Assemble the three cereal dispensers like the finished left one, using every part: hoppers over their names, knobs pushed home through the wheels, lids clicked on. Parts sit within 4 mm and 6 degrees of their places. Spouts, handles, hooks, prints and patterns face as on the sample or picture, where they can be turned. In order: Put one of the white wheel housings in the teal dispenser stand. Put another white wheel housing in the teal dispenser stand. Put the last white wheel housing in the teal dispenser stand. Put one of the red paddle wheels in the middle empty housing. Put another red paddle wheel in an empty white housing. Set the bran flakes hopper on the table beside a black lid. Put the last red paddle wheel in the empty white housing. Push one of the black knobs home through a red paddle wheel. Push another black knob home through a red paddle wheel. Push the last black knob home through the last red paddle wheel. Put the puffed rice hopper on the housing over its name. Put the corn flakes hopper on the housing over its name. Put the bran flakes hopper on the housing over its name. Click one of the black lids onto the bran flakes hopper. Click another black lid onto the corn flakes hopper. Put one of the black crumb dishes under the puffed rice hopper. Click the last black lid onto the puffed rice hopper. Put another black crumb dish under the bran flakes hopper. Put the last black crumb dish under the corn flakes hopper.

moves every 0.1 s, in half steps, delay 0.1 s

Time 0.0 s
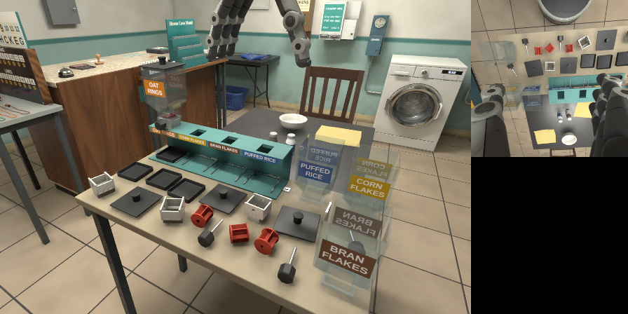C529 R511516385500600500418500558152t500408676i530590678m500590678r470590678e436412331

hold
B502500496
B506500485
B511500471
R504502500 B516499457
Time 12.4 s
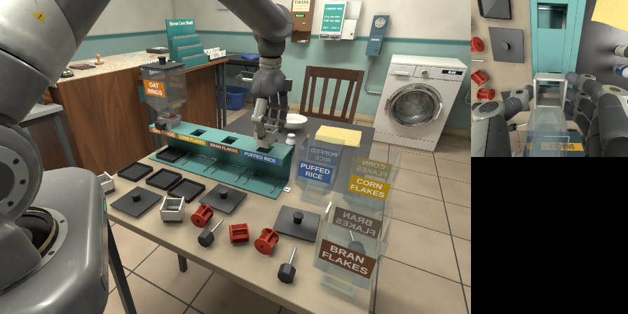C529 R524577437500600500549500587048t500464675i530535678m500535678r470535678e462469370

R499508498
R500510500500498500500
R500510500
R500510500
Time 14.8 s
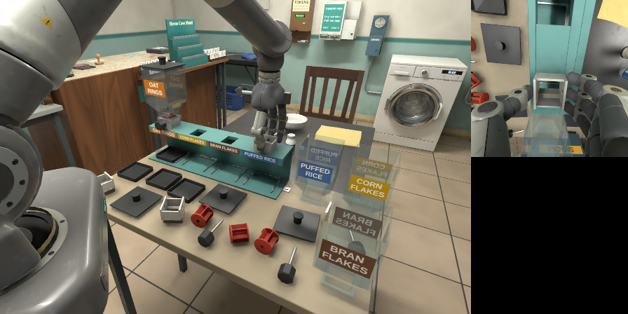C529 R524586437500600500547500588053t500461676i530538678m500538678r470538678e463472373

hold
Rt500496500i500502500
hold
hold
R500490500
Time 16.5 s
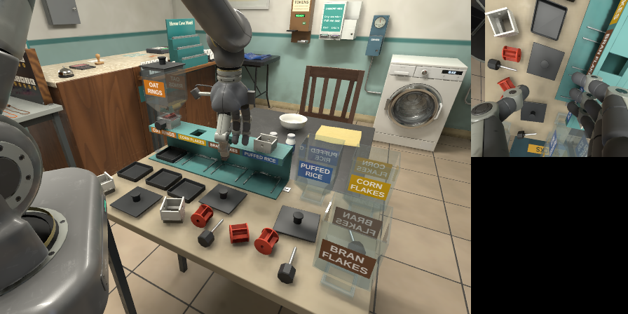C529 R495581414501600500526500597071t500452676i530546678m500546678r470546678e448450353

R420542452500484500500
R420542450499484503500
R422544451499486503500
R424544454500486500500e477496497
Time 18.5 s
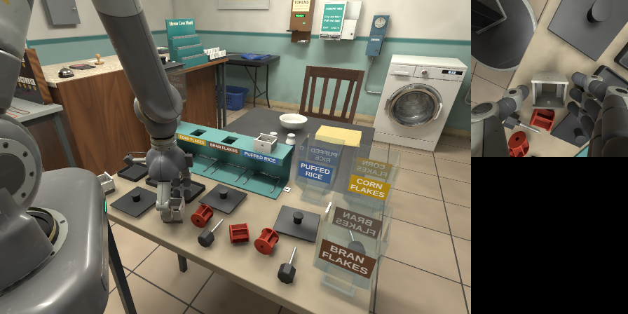C529 R458615392500600500501500600071t500452676i530546678m500546678r470546678e442454359

hold
Rt500504500i500496500m500496500r500496500
R500500500t500511500i500489500m500488500r500488500
Rt500508500i500496500m500496500r500496500
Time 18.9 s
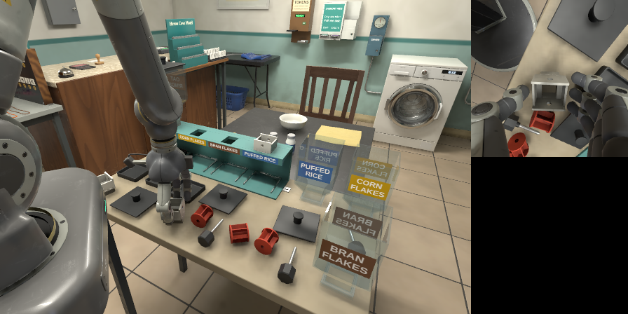C529 R458615392500600500501500600069t500453676i530545678m500545678r470545678e442454359

Rt500502500i500498500m500498500r500498500
Rt500505500i500495500m500496500r500496500
Rt500510498i500494499m500493499r500493499
Rt500522495i500488498m500487498r500487498
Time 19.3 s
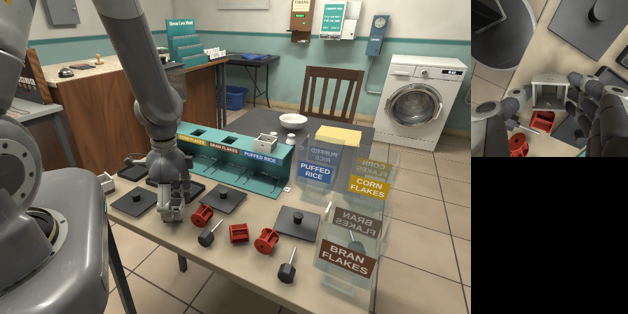C529 R458615392500600500501500600056t500459676i530538678m500539678r470538678e442454359

Rt500529490i500485496m500484496r500485496
Rt500525492i500487497m500486496r500487497
Rt500523494m500485497
Rt500520495i500488498m500487497r500488498
Rt500519496i500489498m500488498r500489498
Rt500518496i500490498r500490498
R500496500t500517496m500489498r500491498
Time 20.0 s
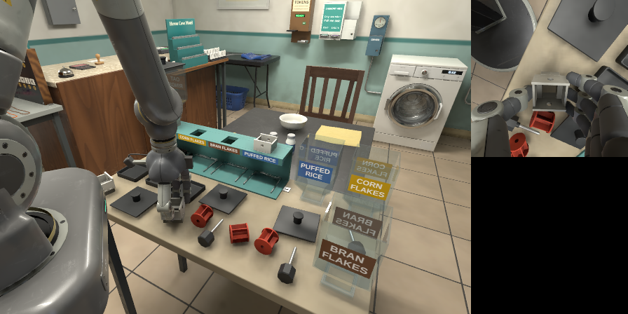C529 R458615392500600500501500600052t500462675i530537678m500537678r470537678e442454359

R500482500t500516496i500491498m500490498
R501464502500498500500i500491499r500491499
R511450515500486500500
R522442532500474500500r500492499
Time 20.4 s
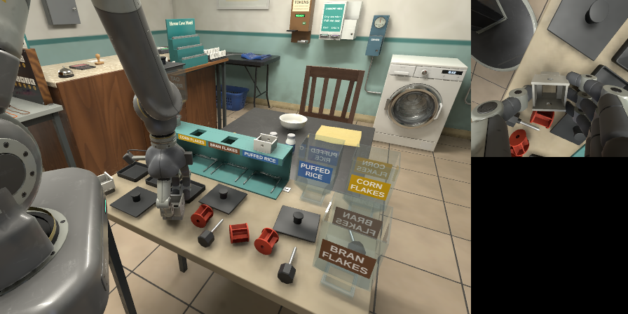C529 R458611392500600500501500600052t500462675i530537678m500537678r470537678e441452356

R531442547498468501500
R535446557498466501500t500515496i500492498
R540448563500464500500t500515497
R543448564500464500500t500514497m500491498
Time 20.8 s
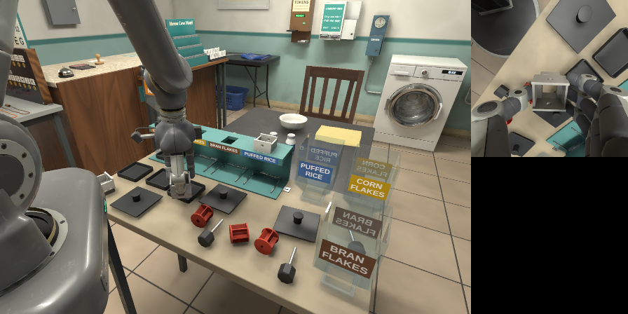C529 R464599402499600500478500598052t500462675i530537678m500537678r470537678e442448350

R542448562500464500500e511504506
R541448565500464500500
R539448566500466500500
R541450565502466499500
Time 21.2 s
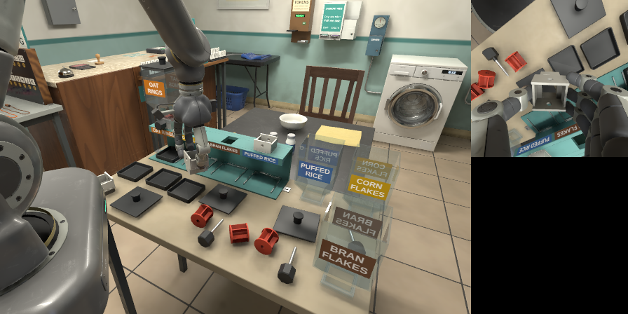C529 R474587416499600500451500587053t500461675i530537678m500537678r470537678e446449351

R543454564502464499500
R542460567500466500500
R543474571500466500500
R543488575502468499500
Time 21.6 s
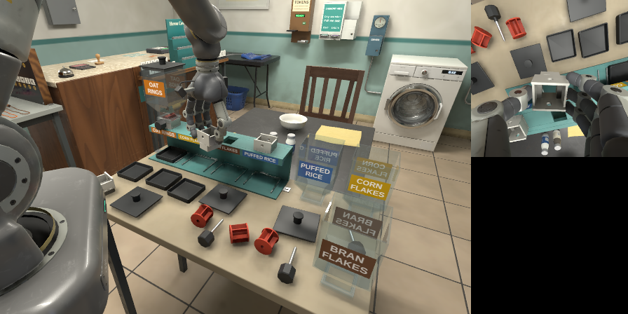C529 R483576431499600500430500571052t500461675i530537678m500537678r470537678e451453355

R546502576502470499500
R542514571500474500500
R533520556500482500500
R519518540502488499500
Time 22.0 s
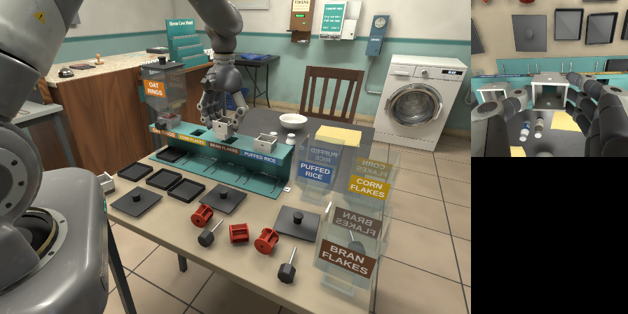C529 R493576447499600499415500553052t500461675i530537678m500537678r470537678e459464366

R511508519
R504502505502498499500
hold
R499498498502500499500
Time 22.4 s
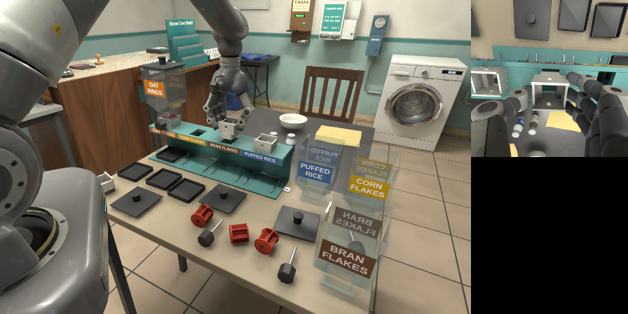C529 R496579453499600499412500548052t500461675i530537678m500537678r470537678e462469370

hold
hold
hold
R497504499500502500500
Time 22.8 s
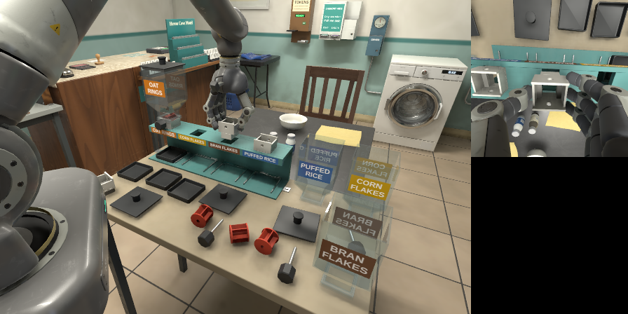C529 R496579452500600500412500548052t500461675i530537678m500537678r470537678e461468370

R496508500
R497510499
R500510500
R500510500
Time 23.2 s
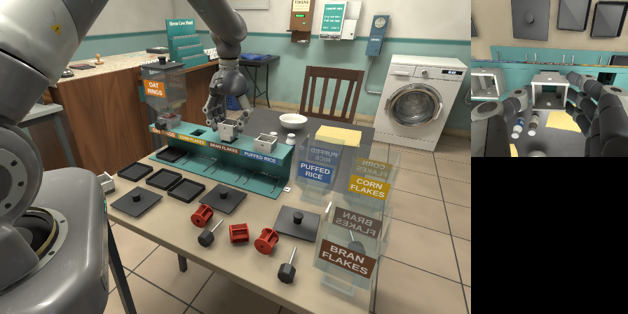C529 R496581452500600500413500548052t500461675i530537678m500537678r470537678e461469370

R500510500
R500510500
R500510500
R499508498
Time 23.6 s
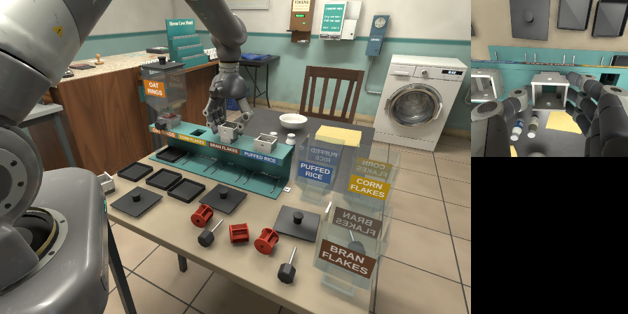C529 R496583453500600500413500548052t500461675i530537678m500537678r470537678e462470371

R499508498
R500508500
R500510500
R500510500
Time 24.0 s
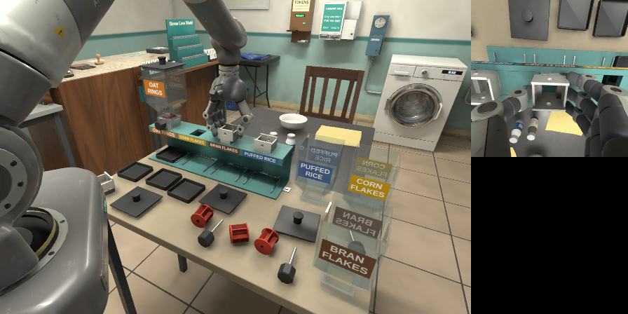C529 R496585453500600500413500548052t500461675i530537678m500537678r470537678e462470371

R500508500
R500508500
R500508500
hold
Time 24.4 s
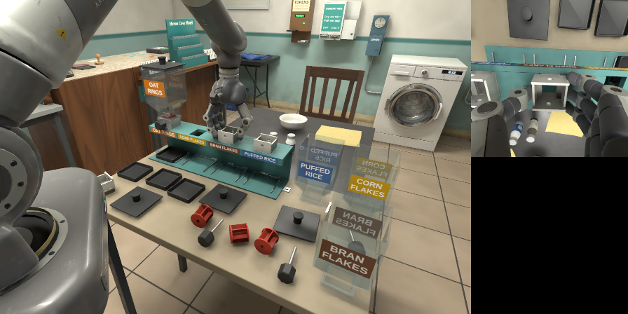C529 R496587453500600500413500548052t500461675i530537678m500537678r470537678e462471372

hold
Rt500511498i500494499m500493499r500494499
R500502500t500504500i500498500m500498500r500498500
Rt500499500i500501500m500501500r500501500
Rt500498500i500502500m500502500r500502500
Rt500497500i500503500m500503500r500503500
Rt500496500i500504500m500504500r500504500
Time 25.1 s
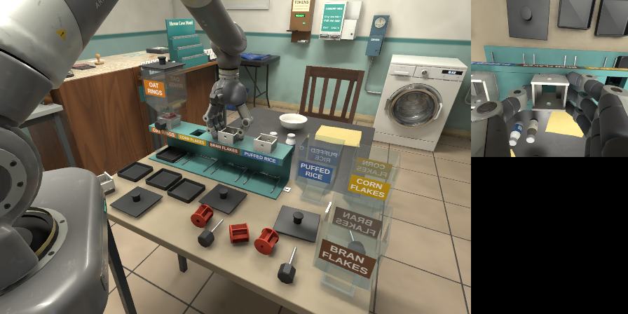C529 R496587453500600500413500548056t500459676i530538678m500539678r470538678e462472372

Rt500494500i500505500m500505500r500506500
Rt500496500
Rm500502500r500503500
hold
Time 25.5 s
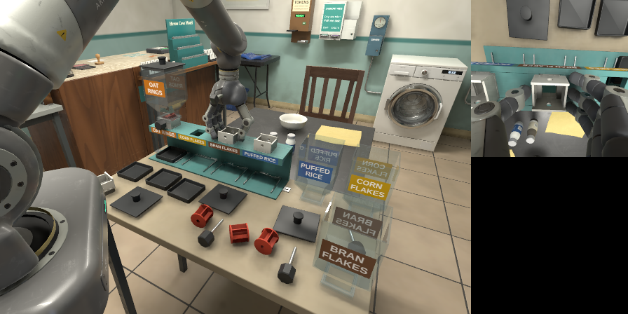C529 R496588453500600500413500548065t500455676i530543678m500543678r470543678e463472372

R499496498
R499480498e490492498
R498464496t500497500i500503500m500503500r500503500
R488454477500502500500
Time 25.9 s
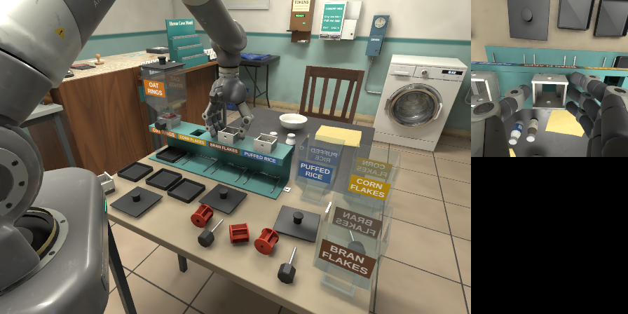C529 R495585452500600500413500549066t500454676i530544678m500544678r470544678e462471372

R476456454501504502500
R454470439501506502500
R435488434501506502500
R418504446501506502500
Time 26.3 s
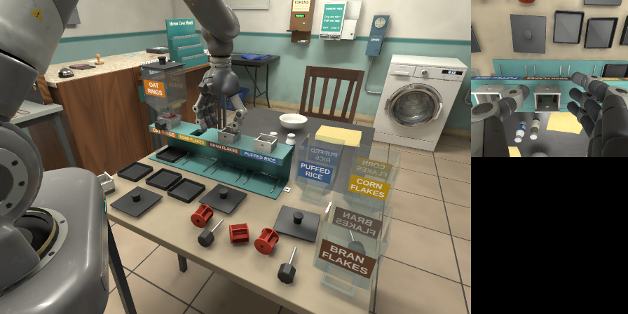C529 R488577442499600501414499552071t500452676i530546678m500546678r470546678e457461363

R411514460501508502500
R405522471499508503500
R402526479499506503500
R401526484501506502500e460492498
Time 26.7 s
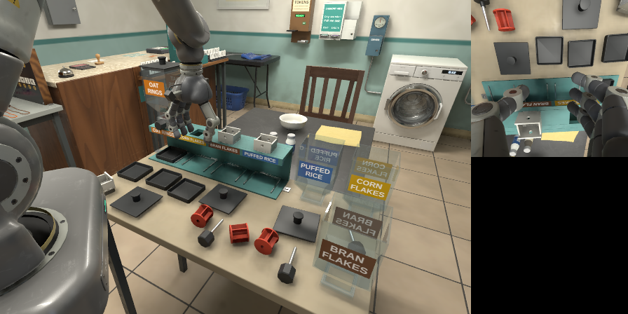C529 R467581434498600502417497556071t500452676i530546678m500546678r470546678e449453356

R403526483501506502500e458494498
R403526483501506502500e462496499
R403526483502506504500e465496500
R403526483502506504500
